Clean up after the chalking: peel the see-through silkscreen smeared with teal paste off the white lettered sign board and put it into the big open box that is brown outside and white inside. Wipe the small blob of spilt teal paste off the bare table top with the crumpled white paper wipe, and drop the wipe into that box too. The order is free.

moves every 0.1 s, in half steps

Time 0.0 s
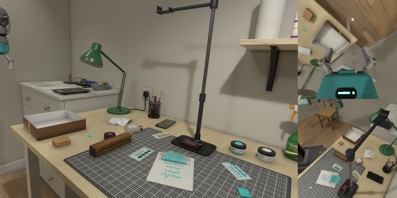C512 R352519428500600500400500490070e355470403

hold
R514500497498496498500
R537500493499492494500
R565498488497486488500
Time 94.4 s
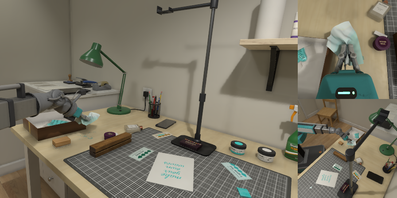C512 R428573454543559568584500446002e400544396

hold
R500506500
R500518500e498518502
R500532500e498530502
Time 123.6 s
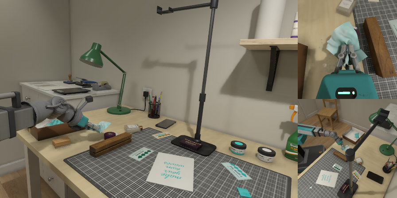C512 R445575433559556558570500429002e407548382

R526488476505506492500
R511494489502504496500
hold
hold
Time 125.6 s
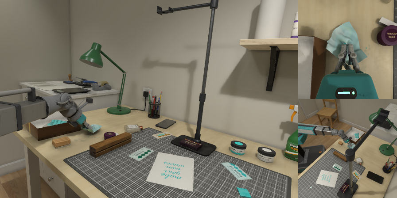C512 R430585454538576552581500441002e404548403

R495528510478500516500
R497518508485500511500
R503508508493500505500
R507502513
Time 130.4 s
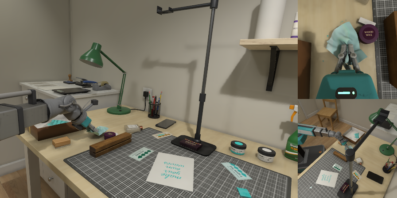C512 R439583443543573553577500437002e410548395

R483526468480500516500
R491526487481500514500
R496518496485500513500
R504512504
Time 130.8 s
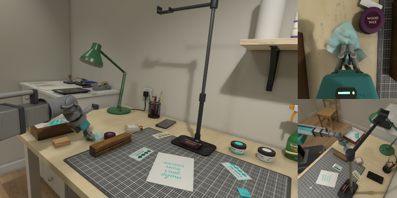C512 R437588441536583543577500437002e412548395

R509504513
R512500521
R516500526
R517500528
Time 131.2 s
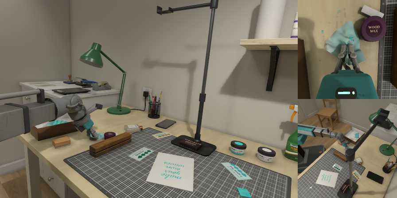C512 R440588445535583543577500437002e414548400

R517500528
R517500528
R516500528
R514500523
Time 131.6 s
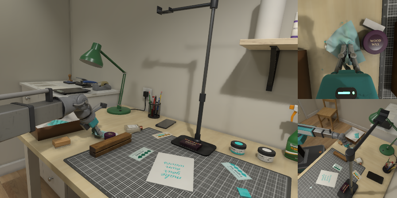C512 R444588451535583543577500437002e418548406

R512498517
R507492509507500495500
R502482504513500489500
R500472500520500484500
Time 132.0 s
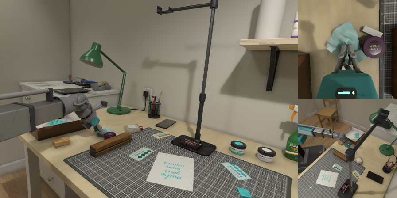C512 R445586453540578548577500437002e418548406

R500462502524498478500
R496456504528498477500
R493452505530498477500
R493448507530498477500
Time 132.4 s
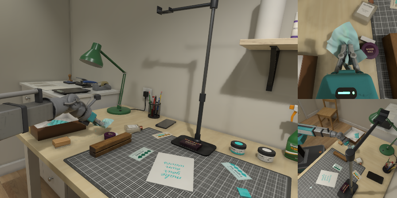C512 R444576454551558563578500438002e412548400

R487446509528496477500
R461450512526496478500
R432458516522496484500
R416472520515496489500
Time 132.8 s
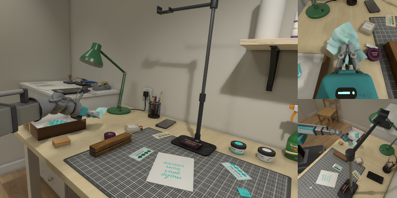C512 R433567457555539574580500440002e403548397

R410484522509498495500
R406492521504498496500
R404496519
R404496519502498498500
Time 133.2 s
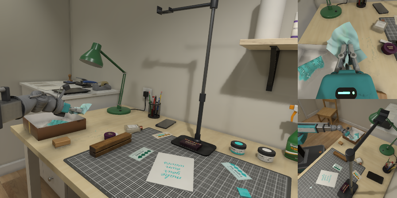C512 R412565461555536575581500441002e385548399

R410496520
R434498516502498500500
R459500510500498500500
R482500504500498500500
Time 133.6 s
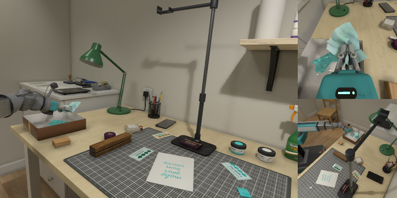C512 R400565464555535576581500442002e373548402

hold
hold
hold
hold
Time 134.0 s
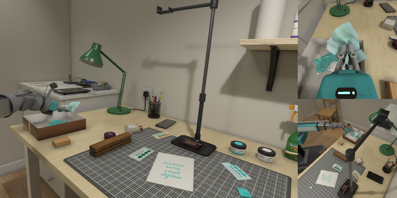C512 R399565464554535576582500442002e373548402

hold
hold
hold
hold
